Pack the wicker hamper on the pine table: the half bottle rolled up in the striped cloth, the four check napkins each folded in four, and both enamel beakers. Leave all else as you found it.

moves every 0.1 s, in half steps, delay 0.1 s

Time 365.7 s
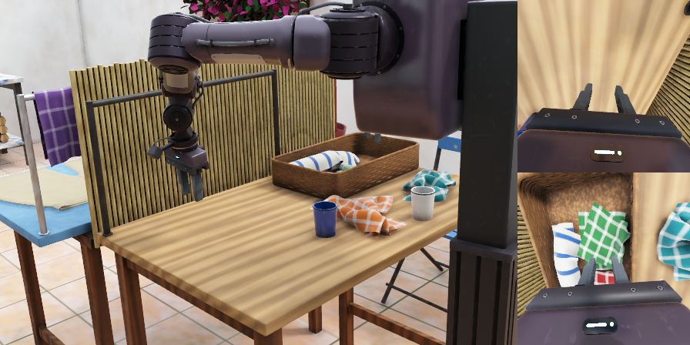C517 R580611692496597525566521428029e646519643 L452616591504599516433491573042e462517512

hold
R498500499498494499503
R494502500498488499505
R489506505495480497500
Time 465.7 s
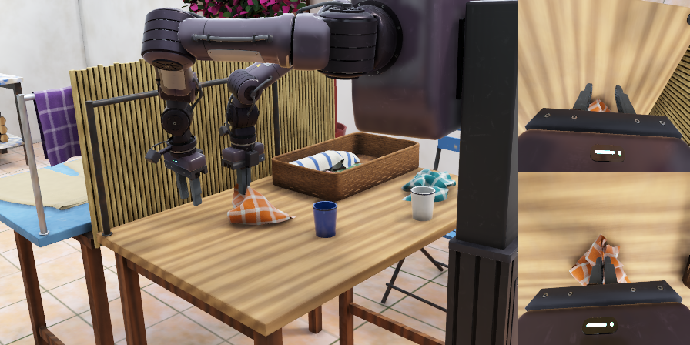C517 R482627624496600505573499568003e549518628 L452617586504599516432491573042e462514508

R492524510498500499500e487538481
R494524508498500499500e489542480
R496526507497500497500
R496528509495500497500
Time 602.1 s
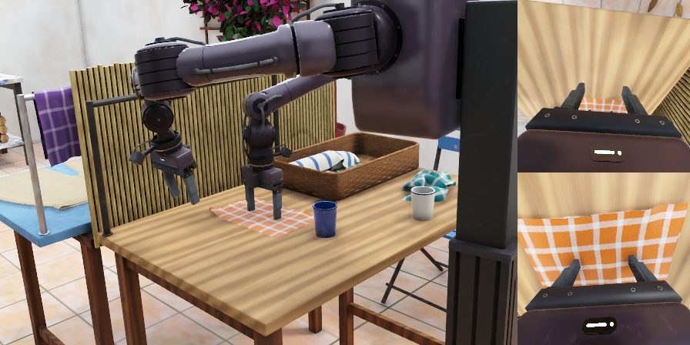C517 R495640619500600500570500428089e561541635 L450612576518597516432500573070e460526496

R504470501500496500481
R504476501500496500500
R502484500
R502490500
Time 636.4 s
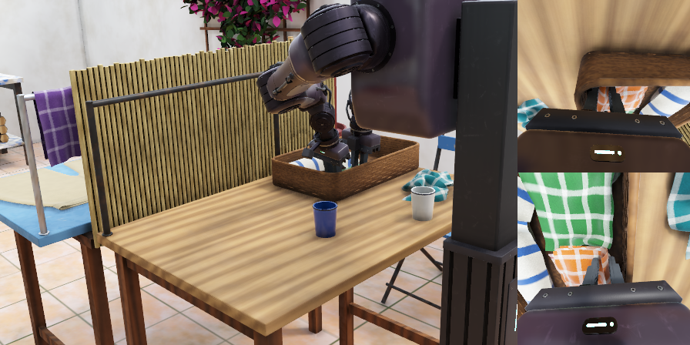C517 R567632672494599509568511427018e630521649 L547631654518593530433490573019e509548565

R503470495497500497500 L495470489
R501470496497500497503e495486503 L495470489500500498503
R499470496500500498500e500484500 L493470487
R497470497502500501505e503488497 L491470490500500500504
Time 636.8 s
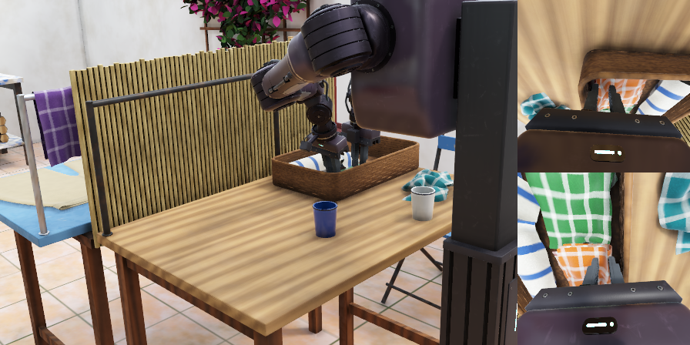C517 R567626672496600507568507427018e630518649 L546625653520594529432492573019e505546564

R498470499 L489472490500500502500
R498470499502500501500 L489472490503500503506
R496472499502500501500 L489472490
R497476497 L487474489502500501500
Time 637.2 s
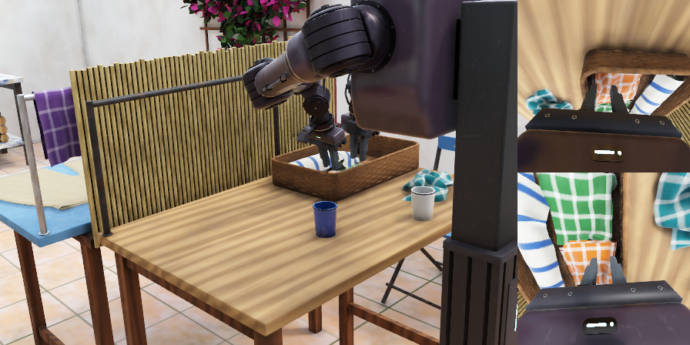C517 R566620672495600508568509427023e632516648 L544619651519594530433490573025e501545563

R497480495 L484478486
R494484493502500500504 L481484482500500502500
R496486493501500498500 L480484480
R496488493501500498505 L480484480500500502504
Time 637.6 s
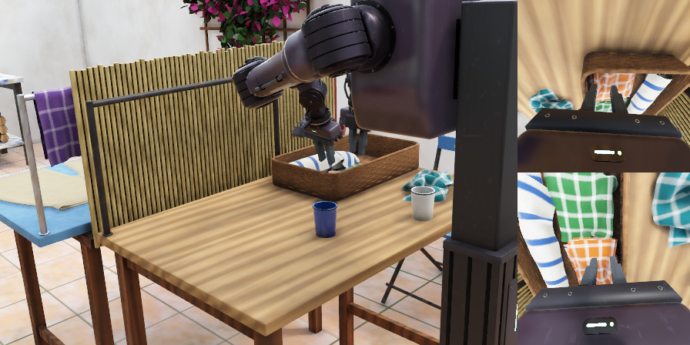C517 R565616672495599509568510427023e633515648 L540614649518593531433489573025e496544561

R494490491 L479486481
R496488491500500498506 L479486481498500500505
R496488493 L478486479499500502500
R496488493501500498500 L479486481500500502506e481488490
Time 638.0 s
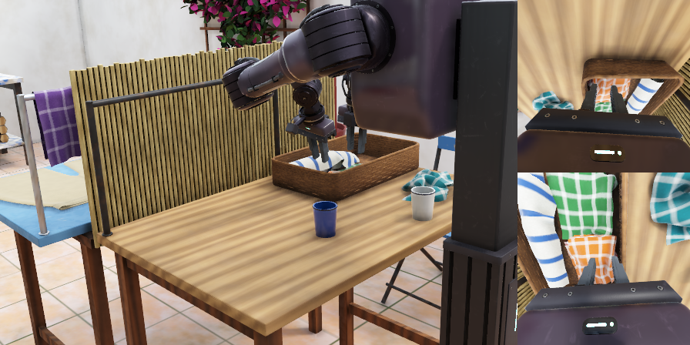C517 R564613671497600509568509427029e632514648 L536611645517594531433488573025e491543558

R496488493501500498500 L479486481
R496488493501500498503 L478486479500500502500
R496490491 L480486478
R494488491500500498500 L479484481500500502503
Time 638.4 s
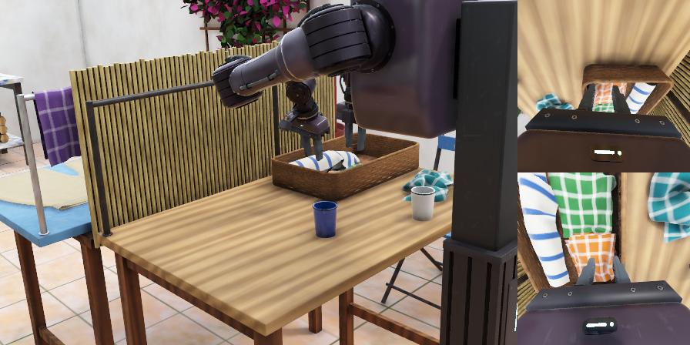C517 R564611670498599510568508427032e631513649 L531608641515594531433487573031e486542554

R496488493 L479484481
R496488493501500498500 L481486482
R496490493501500498500 L483490484
L489492488500500502500e494486500
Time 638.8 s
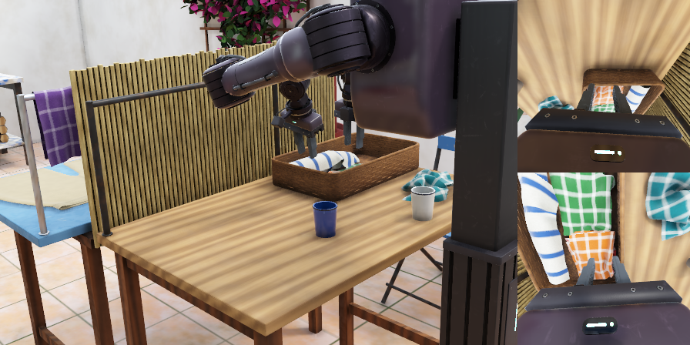C517 R563609668500599510568508427032e629512649 L526605638514594531433486573034e481541551

R499496496 L494494493e497484503
hold
L499500496
hold
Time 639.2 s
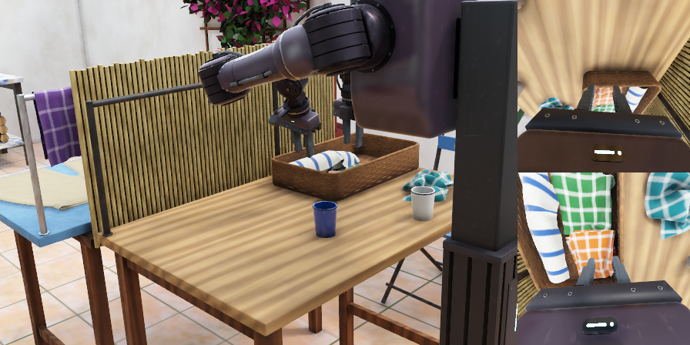C517 R562608668500599510568507427032e629511649 L525604637514594531433486573034e480539550

hold
hold
R506498492501500496503 L491496490501500498500
R511500485500498492504 L480494480503500495503
R517502477501496489500 L469492467506502492500
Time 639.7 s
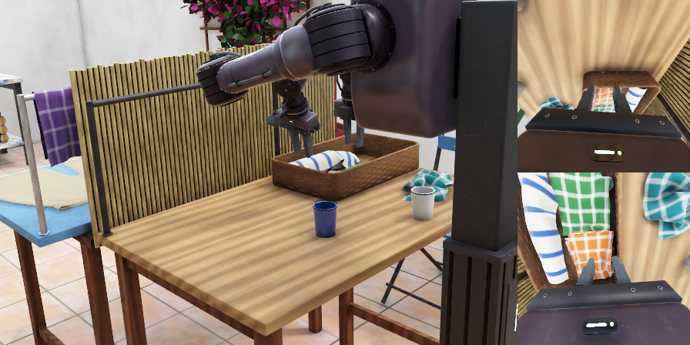C517 R563608667503599510568506427032e628511649 L523604636515594532433486573034e479539549

R524502471502496485504 L460492459507502488500
R526502466502494483500 L456492456507502488500
R527502468502494483500 L454490456509502487500
R529504468502494483500 L454490456509502487500
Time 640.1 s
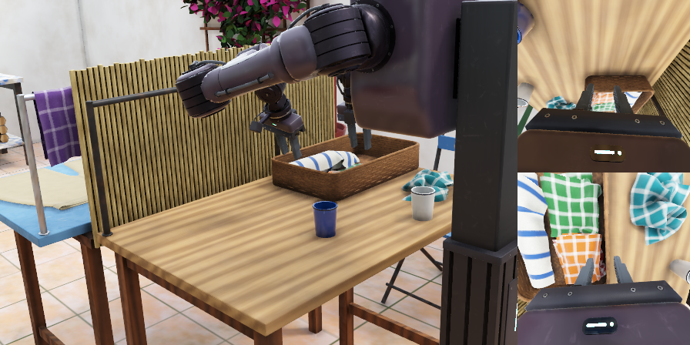C517 R568609661513598512572499430037e626511650 L514602627523590537433487573037e470542536

R529504468500494484503e476490502 L454490456509502487503
R527504468500494484500e471476501 L454490456509500487500
R527504470502494485500e469478500 L455490454509500487500
R528508472505494486500e473494501 L455490454509500487500
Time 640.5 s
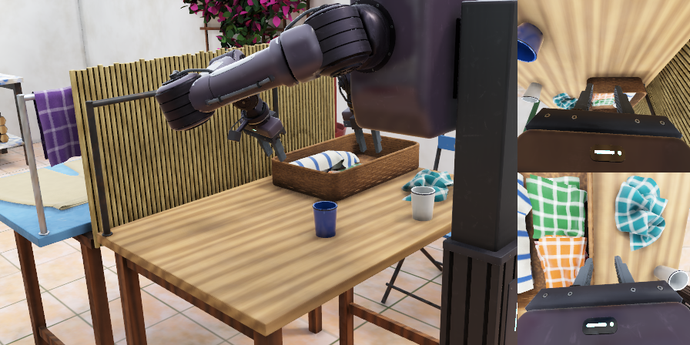C517 R574610655525596513574490434040e621509650 L504600618531585543432489572040e463544519

R530512474505494488500e484502502 L455490454509500485500
R533518475506496492500 L456490456509498485500
R533524475507496494500 L456492456511494485500
R531526477507494496500 L459492453511494485500
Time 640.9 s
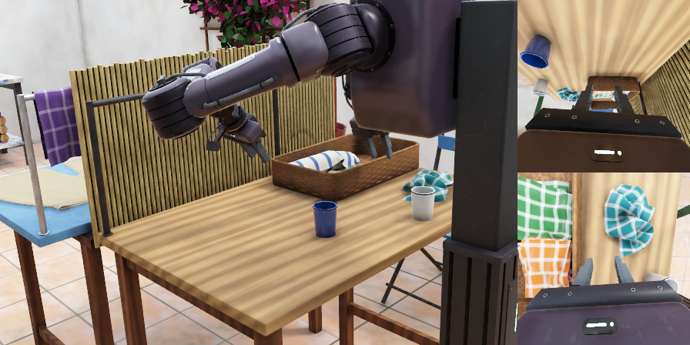C517 R581614650531593518576487436040e618508650 L493598608539578549430491571040e460544502

R532526479508494498500 L456490451511494485500
R534526479508496500500 L456490451510494483500
R534526479508496500500 L456490451510494483500
R534528479508494498500 L455490454511494485500
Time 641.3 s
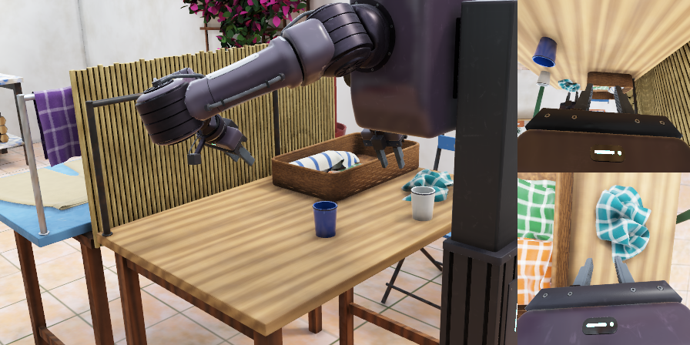C517 R589620645532591525578490438040e619512650 L484596598546568557426495567040e461542486

R532528479508494498500 L455490454511492485500
R532528479508496500500 L457492453511492485500
R530526480508496500500e486516503 L459490455511494485500
R525518483508496498500 L468492465507496488500
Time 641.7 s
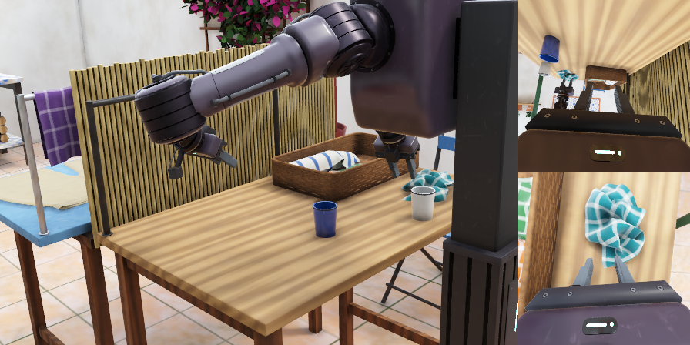C517 R596627641531589532580493441040e619516651 L474594588550558564422498562040e464539473

R516512490 L477496475506496492500
R509506494502498500500 L489498488
hold
L502498500
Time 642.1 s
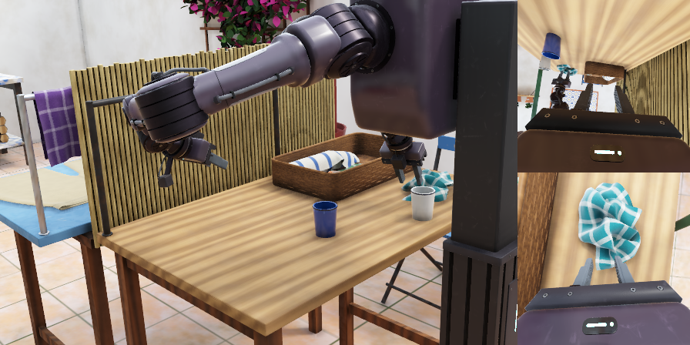C517 R599629639531588535582494442040e616518651 L470593584551553568420500560040e465537468

hold
R500500500
R502504500
R503510497500500502500
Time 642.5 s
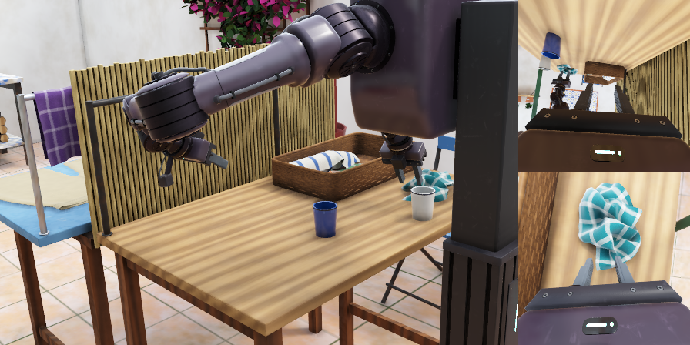C517 R599630639531588535582494443040e616518651 L470593584551553568420500560040e465537468

R505516497501500504500
R508520498501500504500
R508524498499498504500
R505526497500498506500e524518498
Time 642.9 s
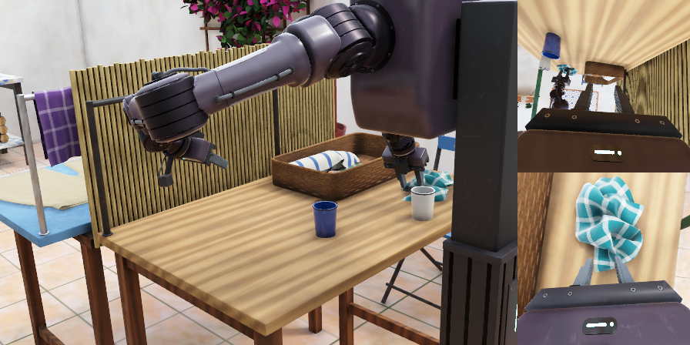C517 R600634639529589536582496443040e618520651 L470593584551553568420500560040e465537468

R505524497e527522499
R508522498501498504500e524520496
R506518499501498504500e522514498
R503510497501500504500e520512497
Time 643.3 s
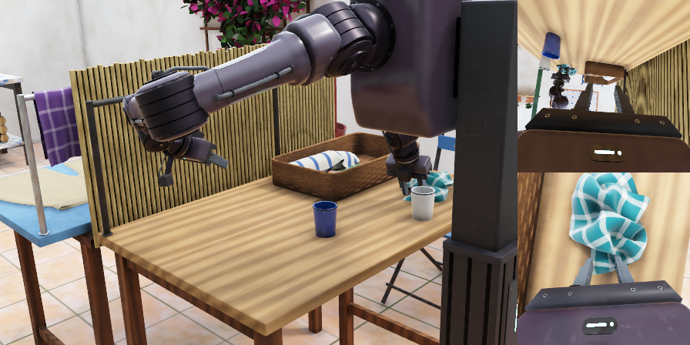C517 R601639639526590536583499444040e623524650 L470593584551553567420500560040e465537468

R501504498e510506498
hold
hold
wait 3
R502504500
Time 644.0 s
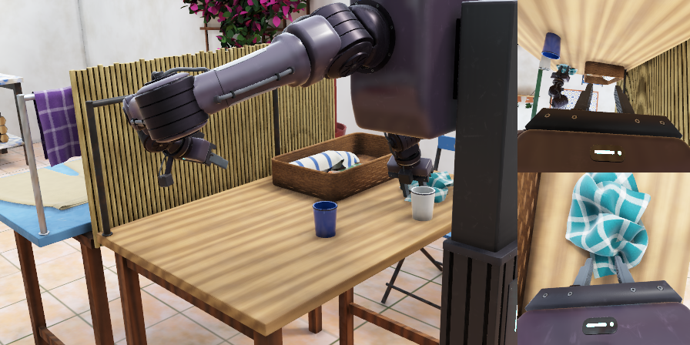C517 R602640639525590536583500444040e625526650 L470593584551553568420500560040e465537468

R502506501
R502506501
R502508501
R502508501500500500494
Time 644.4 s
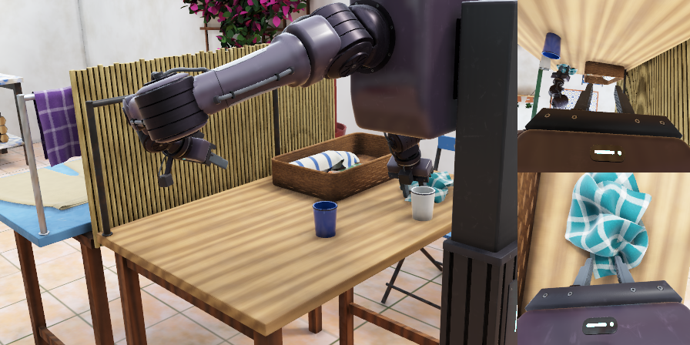C517 R602641639525590536583500444040e625526650 L470593583551553568420500560040e465537468

R502506501
hold
hold
hold
hold
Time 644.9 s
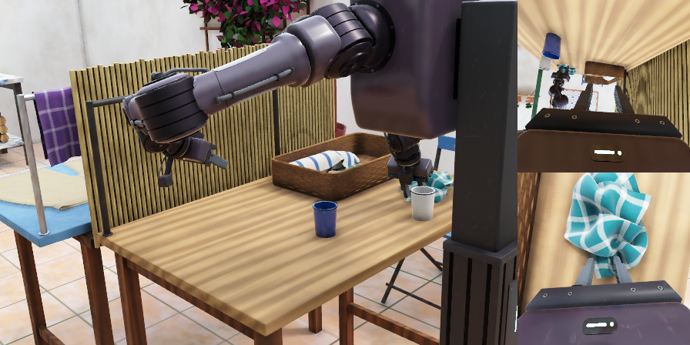C517 R602641639525590536583500444035e625526650 L470593584551553568420500560040e465537469

R502506500500500500495
hold
R502506500499500502494
hold
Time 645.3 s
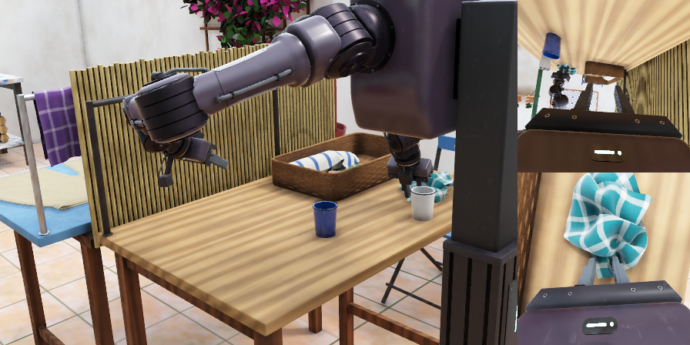C517 R602641640525590537583500444030e625526650 L470593584551553568420500560040e465537468

R504506499500502500495
hold
R502506500500500500494
hold
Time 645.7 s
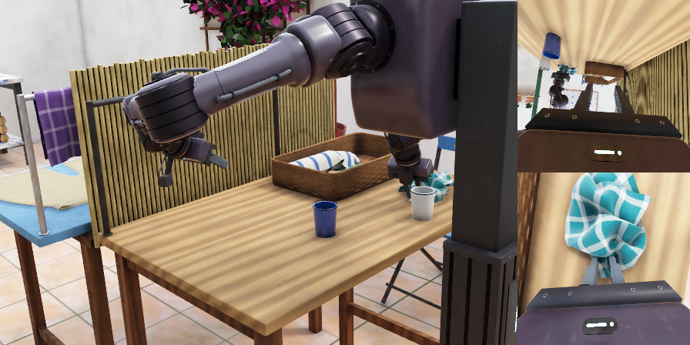C517 R602641639525590536583499444020e626526649 L470593584551553568420500560040e465537468

R502506500500500502495
hold
R502508500500500500496
hold
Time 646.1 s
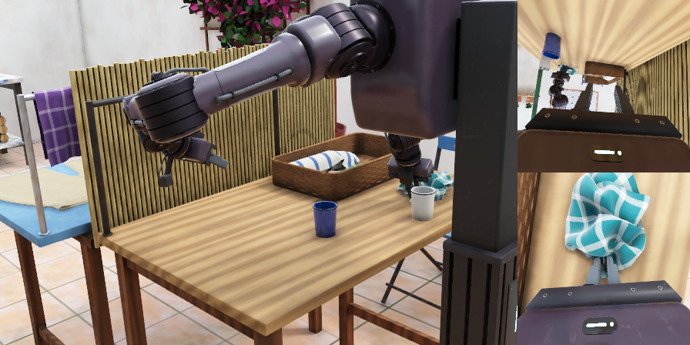C517 R602641639525590536583500444011e626526649 L470593584551553568420500560040e465537468

R500506500
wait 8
R500508500
hold
R500506500
hold
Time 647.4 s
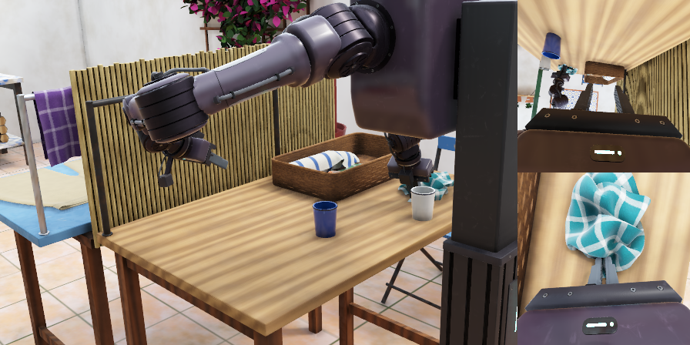C517 R602641639525590536583499444006e625526650 L470593584551553568420500560040e465537468

hold
hold
hold
hold
hold
hold
R500508500
hold
R500506500
hold
hold
hold
hold
hold
hold
hold
R500508500
hold
R500506500
hold
hold
hold
hold
hold
hold
hold
R500508500
hold
R500506500
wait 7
R500508500
hold
R500506500
hold
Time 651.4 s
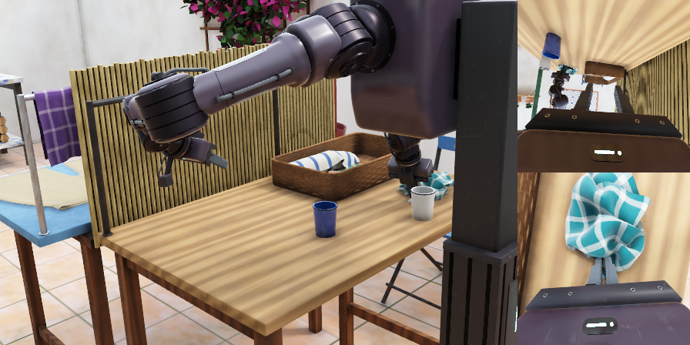C517 R602641639525590536583499444006e625526649 L470593584551553568420500560040e465537468

hold
R500506500500502502503
hold
R500506500499500502495
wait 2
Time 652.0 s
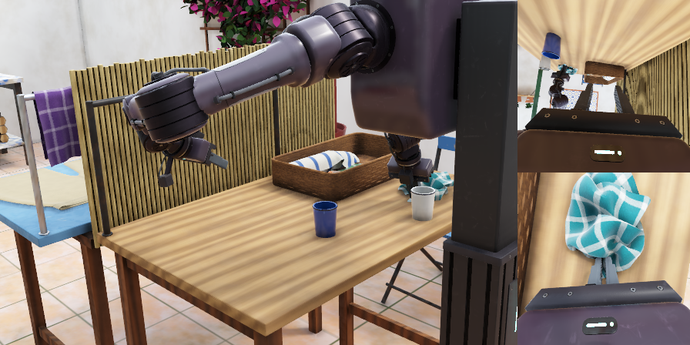C517 R602641639525590536583500444008e626526649 L470593584551553568420500560040e465537468

hold
hold
R502508500
hold
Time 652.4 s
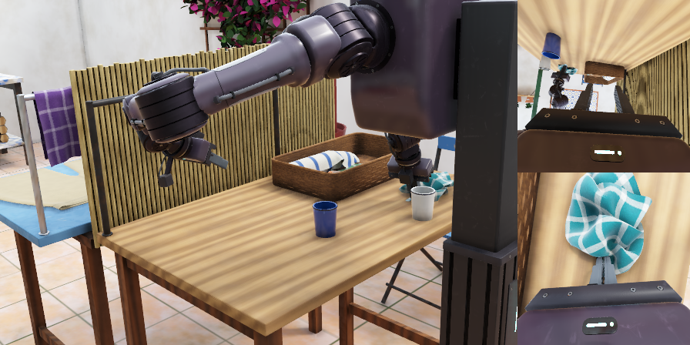C517 R602641639525590536583500444002e626526649 L470593584551553568420500560040e465537468

hold
hold
hold
R498494499e503504497
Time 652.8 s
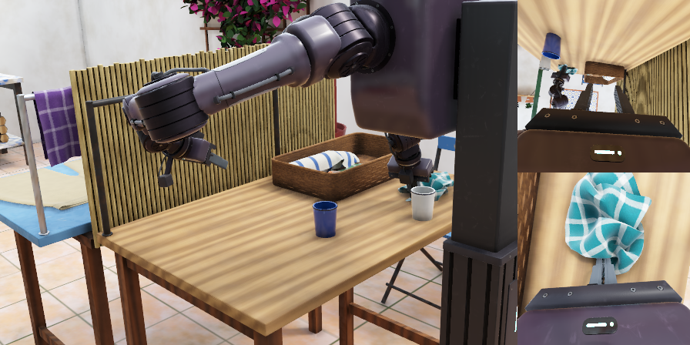C517 R602641639525590536583500444002e626526649 L470593583551553568420500560040e465537468

R491480498e512506497 Le497494505
R484456496e507494496
R480440493500502500500e494478501
R476434494e485470504
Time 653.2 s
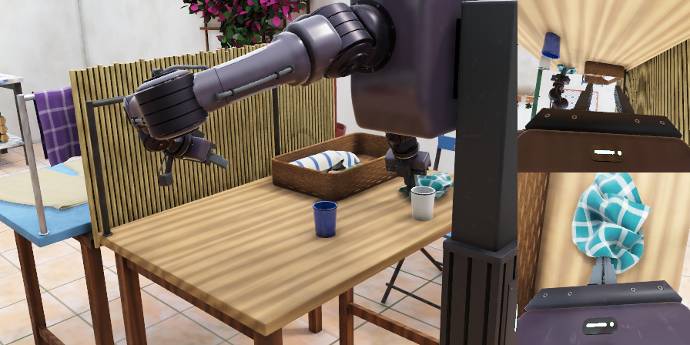C517 R599634639524590536583500444002e628526649 L470593584551553567420500560040e465536468

R474432496500502498500e479462507
R475432500500502498500e479458505
R474434503500504498500e474450503
R473434501498504499500e475440500
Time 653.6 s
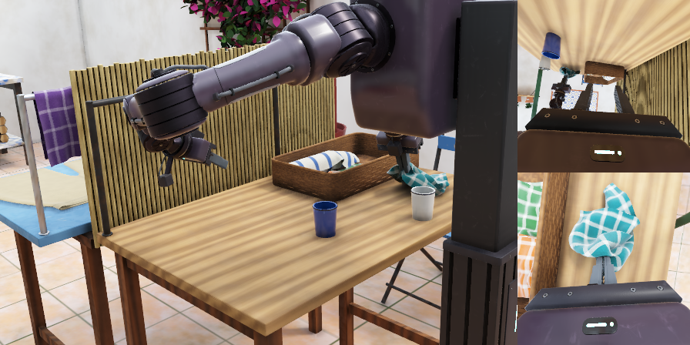C517 R593619639525590535582499442002e625517650 L470593584551553568420500560040e465536468

R473434501e474430496
R473434501498504500500e479432491
R473434501498504500500e487436489
R471434499498504500500e488442487
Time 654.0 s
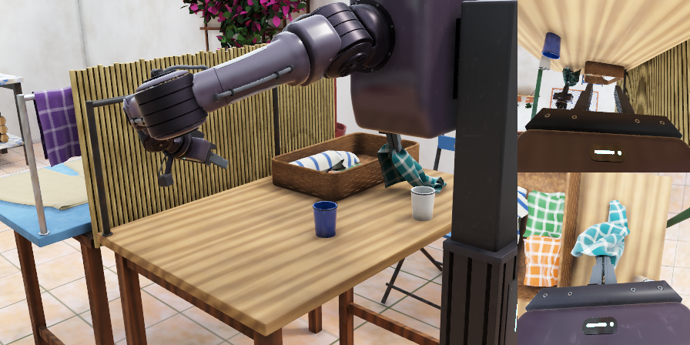C517 R587604640526591532580499440002e621503649 L470593584551553568420500560040e465536468

R468436498497504503500e494444483
R466438494498504507500e494438477
R465438491498504509500e493432471
R462438489498504509500e493432467
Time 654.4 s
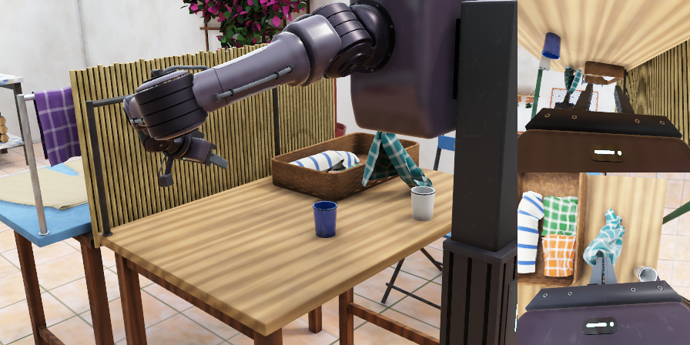C517 R580590639523593530578500438002e619489645 L470593584551553567420500560040e465536468

R462440487498502509500e495436464
R462440487499504511500e503454470
R460440488499504511500e507470480
R460442488499504511500e507472478
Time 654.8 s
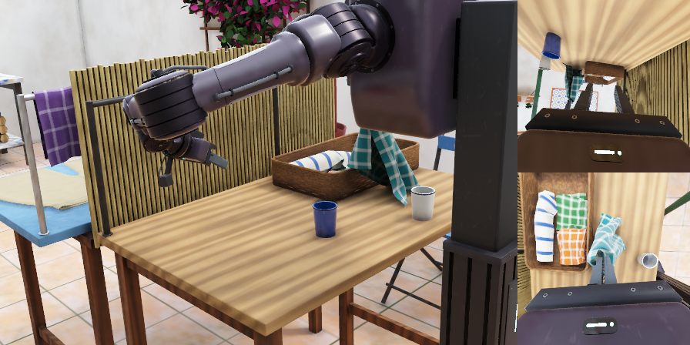C517 R571576637517594528576506436002e619476638 L470593584551553568420500560040e465536468

R459442486499504511500e502460468
R457442484499504513500e505464470
R454446483500502515500e505478480
R452450481498502517500e503486487
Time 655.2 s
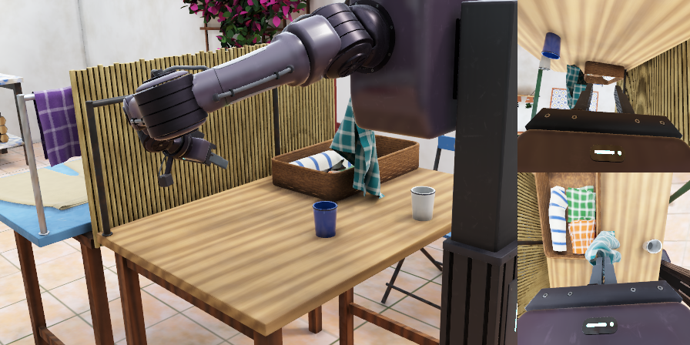C517 R561564634509596527574512434002e620468631 L470593584551553568420500560040e465536468

R447454481499502519500
R445456477501502520500
R442458476501502520500
R442460476500502523500
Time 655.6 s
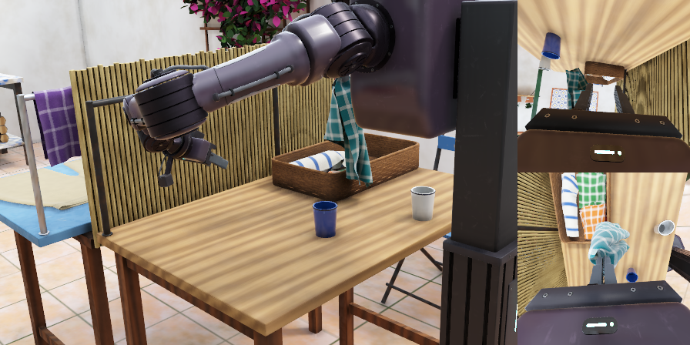C517 R549553630496596527570522432002e621465629 L470593584551553567420500560040e465536468

R440462476500500523500
R439466479499500521500e487492491
R436470483499500521500e481498499
R433478488499498519500e475506508
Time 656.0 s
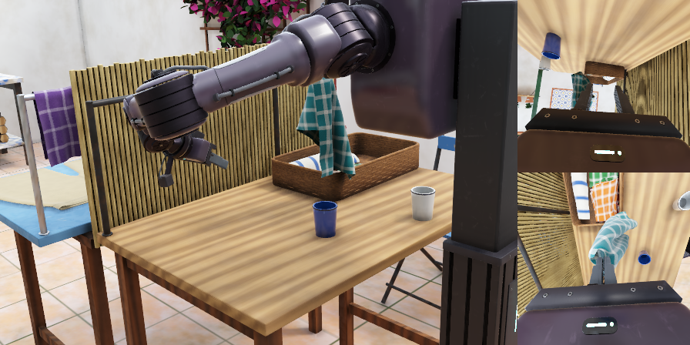C517 R535545625480594527565533432002e619464627 L470593584551553568420500560040e465536468

R433486495498496517500
R430494501498496517500
R429500504498496515500
R429502506498496515500
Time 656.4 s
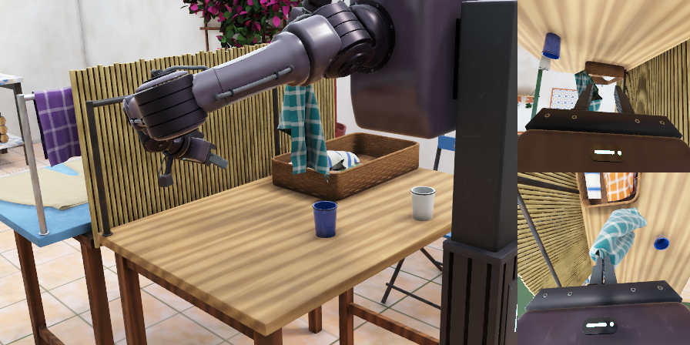C517 R519543625468591524563540433002e612465629 L470593584551553568420500560040e465536468

R429502506498494515500
R429504506497494513500e464510503
R434504507497496513500e463508501
R448502505499496511500
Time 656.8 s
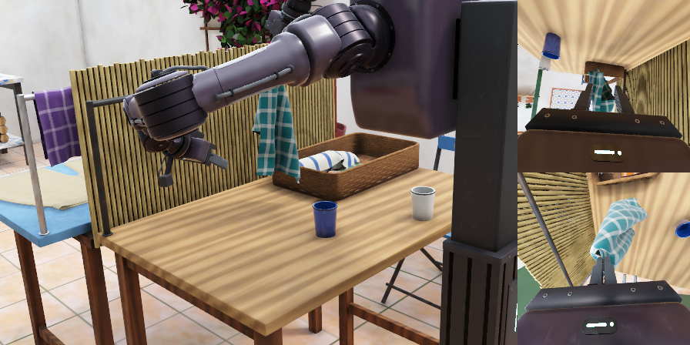C517 R503544627458588521561544434002e604467630 L470593584551553568420500560040e465536468

R466500503500496506500
R484500500499498504500
hold
hold
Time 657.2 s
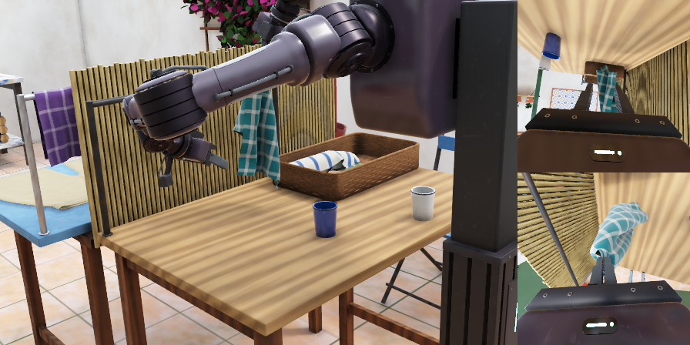C517 R496544627454587519560546435002e599469631 L470593584551553568420500560040e465536468

hold
hold
hold
hold
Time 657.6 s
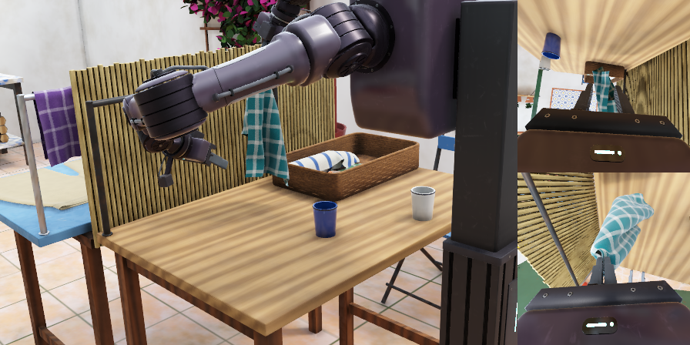C517 R496544627454587519560546435002e599469631 L470593584551553568420500560040e465536468

hold
hold
R502498500
hold
